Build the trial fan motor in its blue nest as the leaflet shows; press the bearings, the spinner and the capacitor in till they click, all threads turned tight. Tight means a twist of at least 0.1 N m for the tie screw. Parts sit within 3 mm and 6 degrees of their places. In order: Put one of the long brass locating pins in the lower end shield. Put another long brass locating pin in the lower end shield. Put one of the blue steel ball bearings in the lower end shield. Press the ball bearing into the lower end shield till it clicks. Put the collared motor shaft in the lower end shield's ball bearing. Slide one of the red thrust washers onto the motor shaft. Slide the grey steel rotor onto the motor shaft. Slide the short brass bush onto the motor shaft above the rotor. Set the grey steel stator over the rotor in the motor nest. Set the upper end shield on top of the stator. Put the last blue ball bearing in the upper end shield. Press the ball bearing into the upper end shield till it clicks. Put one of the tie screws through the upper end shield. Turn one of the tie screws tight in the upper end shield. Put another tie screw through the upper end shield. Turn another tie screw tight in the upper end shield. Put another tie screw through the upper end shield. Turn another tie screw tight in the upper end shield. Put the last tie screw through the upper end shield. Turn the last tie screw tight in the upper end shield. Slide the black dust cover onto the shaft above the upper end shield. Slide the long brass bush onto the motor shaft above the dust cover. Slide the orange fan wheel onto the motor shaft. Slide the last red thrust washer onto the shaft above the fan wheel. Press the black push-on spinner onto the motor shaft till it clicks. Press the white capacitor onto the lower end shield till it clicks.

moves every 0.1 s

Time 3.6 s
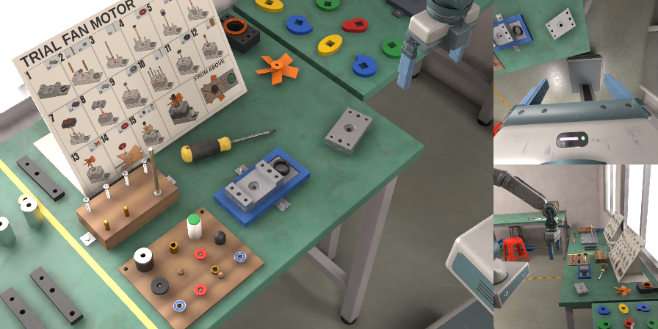C552 R580715466500600500583500555110e634608417

hold
B500500503
B500500511
B500500522
B500500534
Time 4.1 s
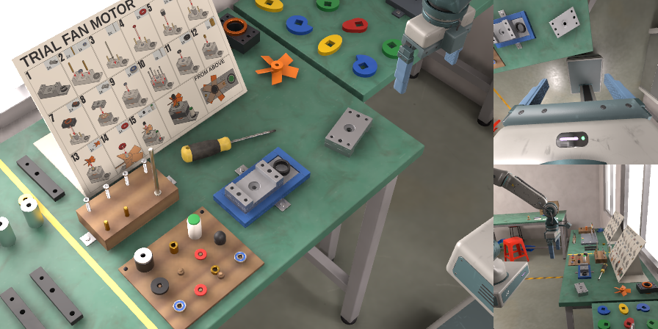C552 R577715463500600500581500559110e634608416

B501500544
R500500499 B501500553
R499500499 B501500561
B500500567
B500500573
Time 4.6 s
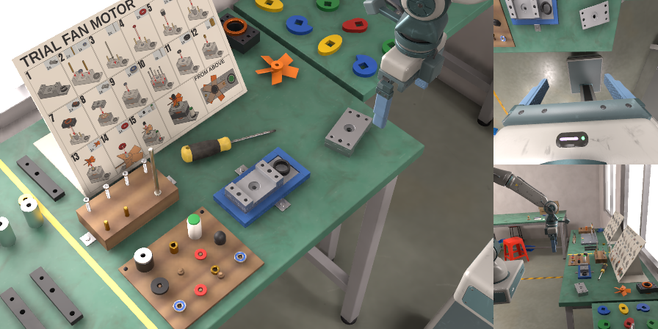C552 R563715445500600500566500575110e629608412

B501500576
B501500579
B501500580
B501500580
B501500577
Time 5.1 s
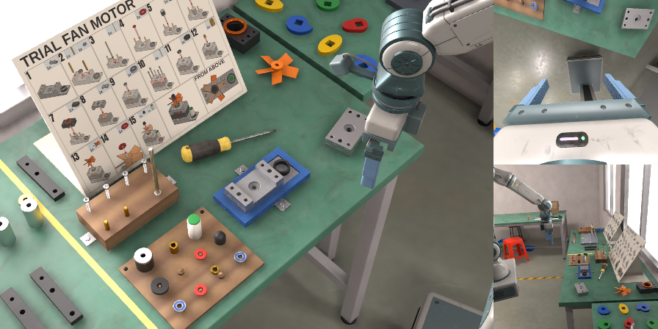C552 R552715416500600500541500591110e625608405

B501500573
B501500568
B500500561
B500500553
B500500543
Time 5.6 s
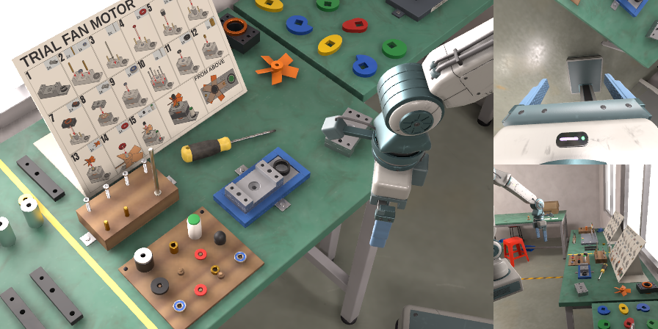C552 R550715393500600500519500598110e623608398

R500500501 B501500533
B501500523
B500500512
R500500501 B501500500
B505500488
